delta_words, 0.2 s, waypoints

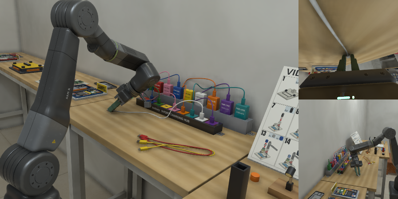R -145 368 1052, -67 71 23, -33 0 -95, 14. Base. Camera 385, 1 29 96, 100 -4 0

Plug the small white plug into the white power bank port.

R down 1 tipaway 0 B500500500
